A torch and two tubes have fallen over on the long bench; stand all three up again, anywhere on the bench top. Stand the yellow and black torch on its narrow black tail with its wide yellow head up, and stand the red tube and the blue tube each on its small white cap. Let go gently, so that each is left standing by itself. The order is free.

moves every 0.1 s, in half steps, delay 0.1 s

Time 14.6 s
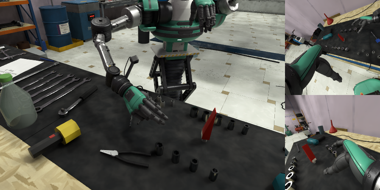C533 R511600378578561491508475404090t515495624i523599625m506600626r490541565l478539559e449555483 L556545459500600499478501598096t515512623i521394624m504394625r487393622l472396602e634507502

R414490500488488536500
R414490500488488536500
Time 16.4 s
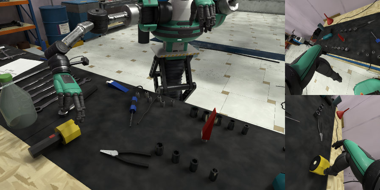C533 R437601377483594469571490431090t515495624i523599625m506600626r490541565l478539559e445547486 L556545459500600499478501598096t515512623i521394624m504394625r487393622l472396602e634507502

R480514502490490524500
R490510502494494516500
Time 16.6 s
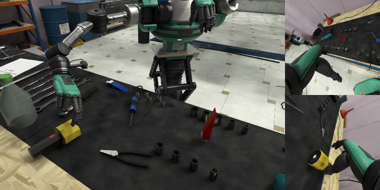C533 R433602377474590465575496434090t515495624i523599625m506600626r490541565l478539559e444547488 L556545459500600499478501598096t515512623i521394624m504394625r487393622l472396602e634507502

hold
R500500500
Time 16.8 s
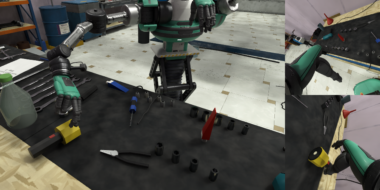C533 R432604377469587462577499436090t515495624i523599625m506600626r490541565l478539559e443547489 L556545459500600499478501598096t515512623i521394624m504394625r487393622l472396602e634507502

hold
hold
R494510494500502500500t500503500i500497500m500498500
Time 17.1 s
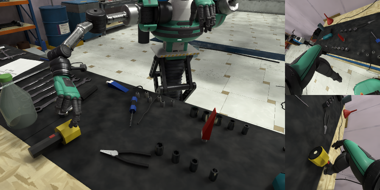C533 R432604377468587462577500436090t515495624i523599625m506600626r490541565l478539559e443547489 L556545459500600499478501598096t515512623i521394624m504394625r487393622l472396602e634507502

R488522490t500503501i500498501m500499500
R488538492500502500500t500508501i500496501m500497500r500500499l501500499
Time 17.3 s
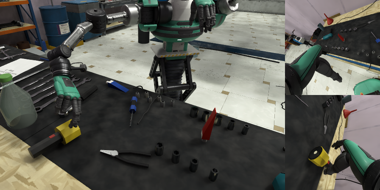C533 R431604376468587462577500436089t515495624i523598625m506599626r490541565l478539559e443548488 L556545459500600499478501598096t515512623i521394624m504394625r487393622l472396602e634507502

R494550496t499500500i501500500m500501500r500500501l500500501
R498554500t500504500i500498500m500498500r500499500l500499500
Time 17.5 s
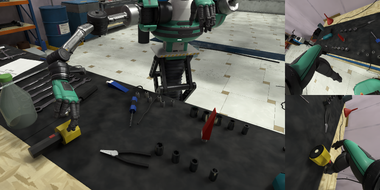C533 R430608375468587462576500435085t516498625i523597626m506598626r490541565l479539559e445549486 L556545459500600499478501598096t515512623i521394624m504394625r487393622l472396602e634507502

R502548502t500506500i500497500m500497500r500500498l500500498
R500532502t500499500i500501500m501500500r500500501l501500500
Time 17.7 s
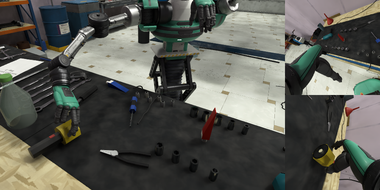C533 R430614375468587462576500435083t515499625i524596626m506598626r490540566l478539559e446552485 L556545459500600499478501598096t515512623i521394624m504394625r487393622l472396602e634507502

R500520500t500496500m500499500r500500501
Rt500494499i500502499l500500502
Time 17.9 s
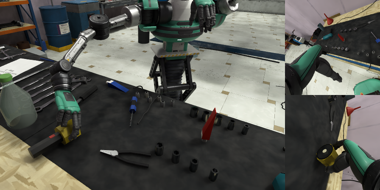C533 R430618375468587462576500435077t515503625i524594626m506596626r490540564l479539558e447554485 L556545459500600499478501598096t515512623i521394624m504394625r487393622l472396602e634507502

hold
hold
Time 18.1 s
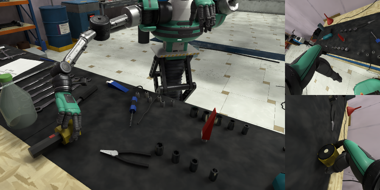C533 R430619375468587462576500435083t515498625i524596626m506596626r490540566l479539559e448554484 L556545459500600499478501598096t515512623i521394624m504394625r487393622l472396602e634507502

R500500502
hold
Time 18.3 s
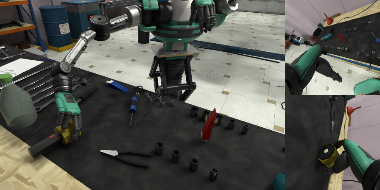C533 R430619375468587462576500435084t515497624i524596625m506596626r490540566l478539560e448554484 L556545459500600499478501598096t515512623i521394624m504394625r487393622l472396602e634507502

hold
Rt500504500i500496500m500498499
Rt500510500i500490500m500492499
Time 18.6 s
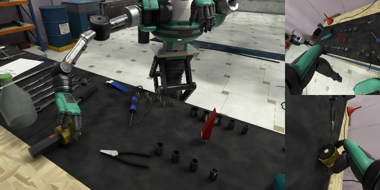C533 R430619376468587462576500435084t515497624i524596625m506596626r490540566l478539560e448554484 L556545459500600499478501598096t515512623i521394624m504394625r487393622l472396602e634507502

Rt500513500i500487500m500488500
Rt500512500i500493500m500488500
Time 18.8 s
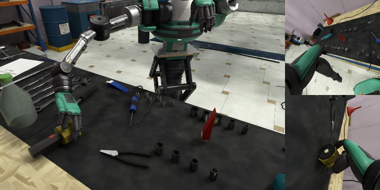C533 R430619376468587462576500435072t515503624i524589625m506591625r490540566l478539560e448554484 L556545459500600499478501598096t515512623i521394624m504394625r487393622l472396602e634507502

Rt500505500i500499500m500495500
Rt500506500i500496500
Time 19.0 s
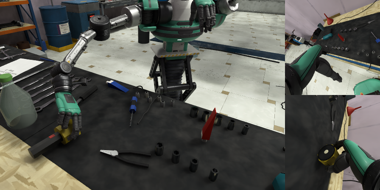C533 R430619375468587462576500435064t515507624i524586625m506586625r490540566l478539560e448554484 L556545459500600499478501598096t515512623i521394624m504394625r487393622l472396602e634507502

Rt501519499i499490500m500493499r500500498l501500498
Rt501531496i499483499m500486498r500500497
R500496500t502534494i499482499m500484497l501500497
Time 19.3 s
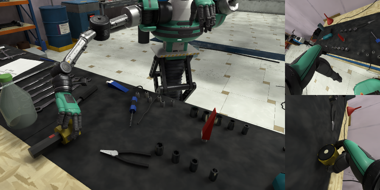C533 R430619376468587462576500435063t515508624i524585625m506586625r490540566l479539560e448554484 L556545459500600499478501598096t515512623i521394624m504394625r487393622l472396602e634507502

R500488500t502535493i499481498m500483497r500500497l501500497
R504476502500502500500r500500497
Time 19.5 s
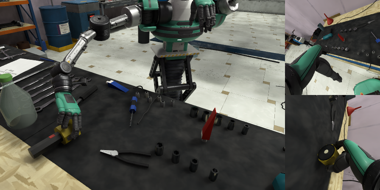C533 R430619376468587462576500435061t515509625i524585625m506585625r490540564l479539558e448554484 L556545459500600499478501598096t515512623i521394624m504394625r487393622l472396602e634507502

R524454508506504494500i498481498r500500497l500500498
R548438518514506488500t502533494r500500497l500500498
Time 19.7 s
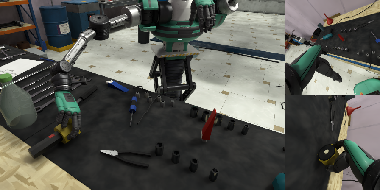C533 R430617375468587462576500435061t515510625i524585625m506585625r490540562l479539556e447553485 L556545459500600499478500598096t515512623i521394624m504394625r487393622l472396602e634507502

R572432526522508480500t502531494i498483498m499485497l500500498
R586438530528510476500t502529495i498484498m499486497r500501497l500501498
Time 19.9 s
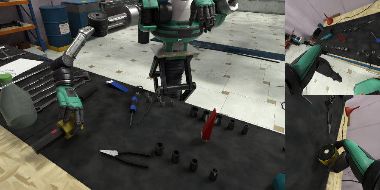C533 R434612377471590467575500433061t515510625i524585625m506585625r490540560l479539555e445549487 L556545459500600499478500598096t515512623i521394624m504394625r487393622l472396602e634507502

R592448530530510472500t501527496i499485499m500487498l500501498
R590456528530510472500t501525496m500488498l500501498
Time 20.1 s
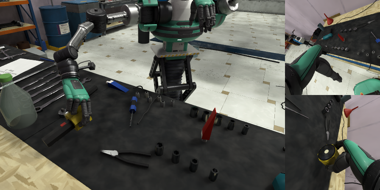C533 R443605380477594476572500431061t516509625i524585625m506585625r491540559l479540554e444546488 L556545459500600499478501598096t515512623i521394624m504394625r487393622l472396602e634507502

R588462526528510470500i499486499r499501498
R586462526528510470500t501524497l500501499
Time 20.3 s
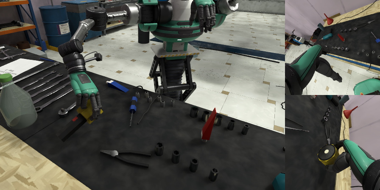C533 R452601384486598487570500428061t516509625i524585625m506585625r491541558l479540552e444544488 L556545459500600499478500598096t515512623i521394624m504394625r487393622l472396602e634507502

R582466526528510470500r499501499
R580468524526510470500t501525497r500502499l500501499
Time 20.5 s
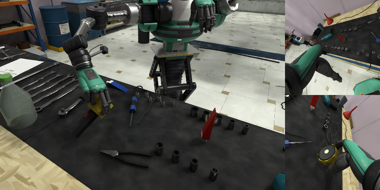C533 R462598387496600497567500426061t516509625i524585625m506585625r490541557l479541552e444543487 L556545459500600499478500598096t515512623i521394624m504394625r487393622l472396602e634507502

R576472522526512468500t501526496i499485499
R572474522526512468500t501529495i499484498m500486497
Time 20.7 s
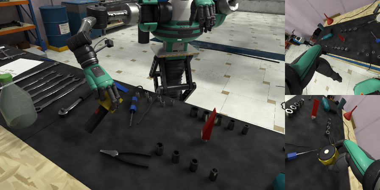C533 R470595389507600506564500424061t516509625i524585625m506585625r490542556l478541551e445542486 L556545459500600499478500598096t515512623i521394624m504394625r487393622l472396602e634507502

R570478522524510468500t501530495
R568482522524510468500t502531495e504498494
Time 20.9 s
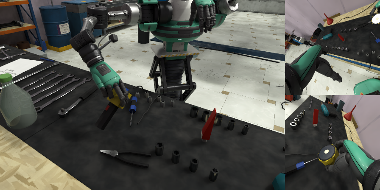C533 R478592392519597515561500421061t515509625i524585625m506585625r490543556l478542551e446542485 L556545459500600499478500598096t515512623i521394624m504394625r487393622l472396602e634507502

R564486522524510466500e502498500
R562488522522512466500t502530495
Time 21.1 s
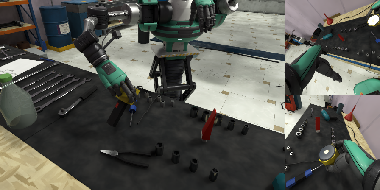C533 R486591394530593522558500419061t515509625i524584625m506585625r490543556l478542551e446542485 L556545459500600499478500598096t515512623i521394624m504394625r487393622l472396602e634507502

R560494524522512466500
R558498524522510466500
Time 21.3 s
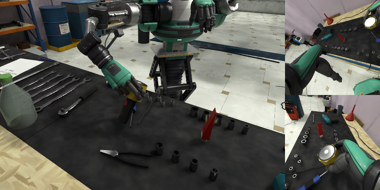C533 R492589397542587527555500416061t515509625i524584625m506585625r490543556l478542551e446542485 L556546459500600499478500598096t515512623i521394624m504394625r487393622l472396602e634507502

R556504524520510466500t503529495i499485499
R556512526520510466500
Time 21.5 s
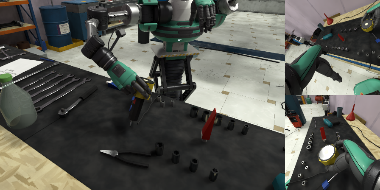C533 R499589399553579532552500414061t514509625i524584625m506585625r490543556l478542551e446544486 L556545459500600499478500598096t515512623i521394624m504394625r487393622l472396602e634507502

R554518528520512464500
R550522528518510466500
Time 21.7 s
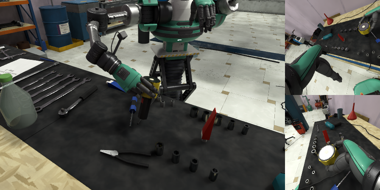C533 R505590402563569535549500413061t515509624i524585625m506585625r490543556l478542551e445546486 L556545459500600499478501598096t515512623i521394624m504394625r487393622l472396602e634507502

R540520524514508472500t503527496m500487498
R530514516510506480500i498486499
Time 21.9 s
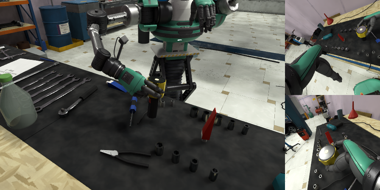C533 R511592405572559537545500411061t515509624i524585625m506585625r490543556l478542551e444548488 L556545459500600499478500598096t515512623i521394624m504394625r487393622l472396602e634507502

R514508508t503526496m500488498
R504502504
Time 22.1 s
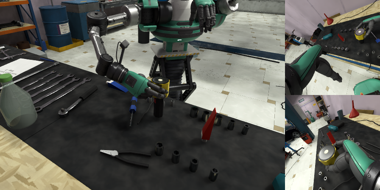C533 R514593406577551537543500410061t515509624i524585625m506585625r490543556l478542551e444550488 L556545459500600499478501598096t515512623i521394624m504394625r487393622l472396602e634507502

hold
hold
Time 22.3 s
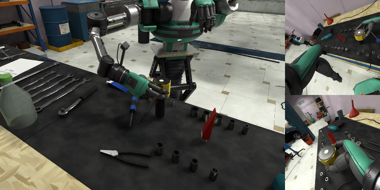C533 R515594407578550537543500410061t515509624i523585625m506585625r490543556l478542551e444551488 L556545459500600499478500598096t515512623i521394624m504394625r487393622l472396602e634507502

hold
hold
R500504500
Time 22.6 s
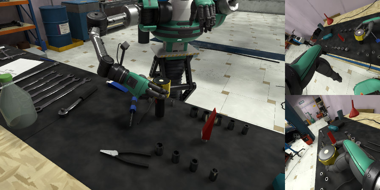C533 R515594407578550537543500410061t515509624i523585625m506585625r490543556l478542551e444550488 L556545459500600499478501598096t515512623i521394624m504394625r487393622l472396602e634507502

R500512500
R502516500502500500500
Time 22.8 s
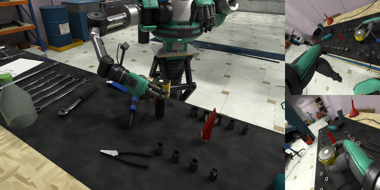C533 R515594407578550537543500410061t515509624i523585625m506585625r490543556l478542551e444551488 L556545459500600499478501598096t515512623i521394624m504394625r487393622l472396602e634507502

R502516500
R502512500
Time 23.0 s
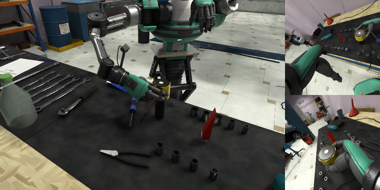C533 R515596407578550538543501410061t515509624i523585625m506585625r490543556l478542551e444551488 L556545459500600499478501598096t515512623i521394624m504394625r487393622l472396602e634507502

R500508500
hold
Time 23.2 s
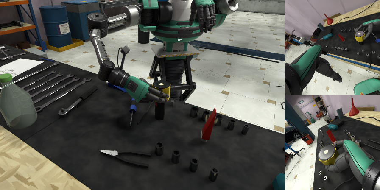C533 R515598406578550538543501410061t515509624i523585625m506585625r490543556l478542551e445552487 L556545459500600499478501598096t515512623i521394624m504394625r487393622l472396602e634507502

hold
hold
hold
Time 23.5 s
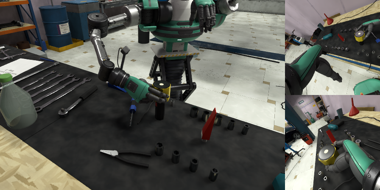C533 R515598407578550538543501410061t516509624i523585625m506585625r490543556l478542551e445552487 L556545459500600499478501598096t515512623i521394624m504394625r487393622l472396602e634507502

R500502500t501513499i500493500m500494499
R500504500t499500500i500499500m500499500
R500502502t500499500i500501500m500501500
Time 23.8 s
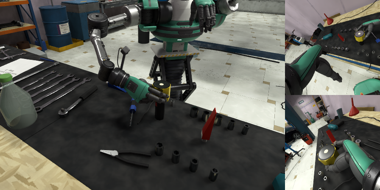C533 R515598407578550538543501410062t517508624i524585625m506585625r490543556l478542551e445552487 L556545459500600499478501598096t515512623i521394624m504394625r487393622l472396602e634507502

R500500502t499499500i499502500m500502500
Rt499499500i499503500m500503500
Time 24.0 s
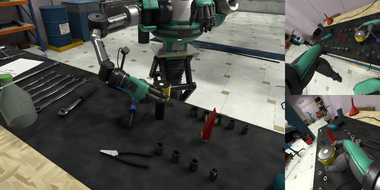C533 R515598407578550538543501410065t517507624i524586625m506586625r490543556l478542551e445552487 L556545459500600499478501598096t515512623i521394624m504394625r487393622l472396602e634507502

Rt499498500i500503500m500503500
R500498500t499492500i500508500m500508500r500499504l500499503
R498496498t499488500i500510500m500512500
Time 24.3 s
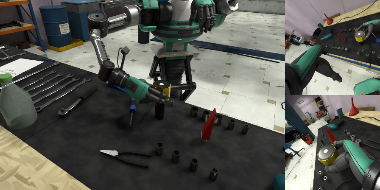C533 R515598407578550538543501410068t516506624i523588625m506588625r490543556l478542551e445552487 L556545459500600499478501598096t515512623i521394624m504394625r487393622l472396602e634507502

R490492494i500509500m500509500r500498507l501498506
R478488488t500495500l500499504
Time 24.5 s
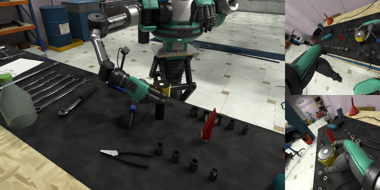C533 R515598407578550538543501410080t515499625i523594625m506594626r490542559l478541553e445552487 L556545459500600499478501598096t515512623i521394624m504394625r487393622l472396602e634507502

R460482482r500500504l500500503
R446476474r500500502l500500502
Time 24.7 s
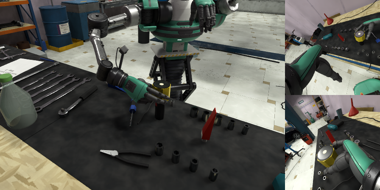C533 R513597406578550538543501410090t515494624i523599625m506599625r490541562l478540556e445552487 L556545459500600499478501598096t515512623i521394624m504394625r487393622l472396602e634507502

R436470468r500500502
R436466468500498502500
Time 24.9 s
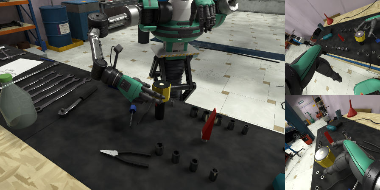C533 R507594403578550537543501410090t515494625i523599625m506599625r490541564l478540557e445552486 L556545459500600499478501598096t515512623i521394624m504394625r487393622l472396602e634507502

R446460480494486504500r500500502l501500501
R458454494488472504500r500499501
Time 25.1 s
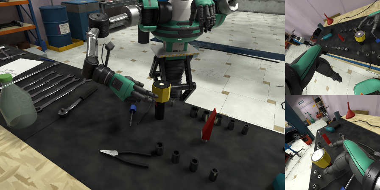C533 R501591400578550538543501410090t515494625i523599625m506599625r490541565l478540558e447551484 L556545459500600499478501598096t515512623i521394624m504394625r487393622l472396602e634507502

R466454510484464504500
R468458520484464506500l500499501
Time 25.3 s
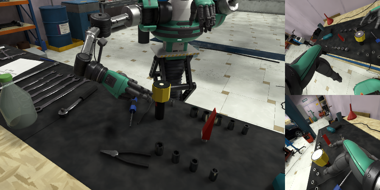C533 R496587399573553542551498414090t515494625i523599625m506599625r490541566l479540559e451550481 L556545459500600499478501598096t515512623i521394624m504394625r487393622l472396602e634507502

R466464530484462506500
R466470538484462506500
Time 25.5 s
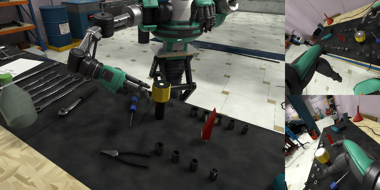C533 R492583401567557548561494421090t515494625i523599625m506599625r490540566l479540559e454549478 L556545459500600499478501598096t515512623i521394624m504394625r487393622l472396602e634507502

R468474546484462506500
R468480552486462508500
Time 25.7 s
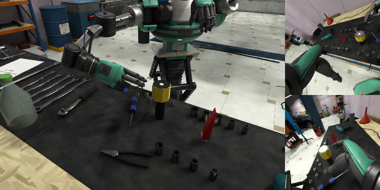C533 R488580405559561553571492430090t515494625i523599625m506599625r490540566l479539560e456548476 L556545459500600499478501598096t515512623i521394624m504394625r487393622l472396602e634507502

R468486558488460508500
R470492562488460506500
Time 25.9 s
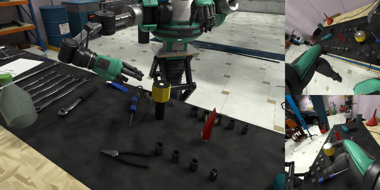C533 R485578410550566557580490441090t515494625i523599625m506599625r490540566l479539560e456546476 L556545459500600499478501598096t515512623i521394624m504394625r487393622l472396602e634507502

R470496566488462506500
R472500568490462506500
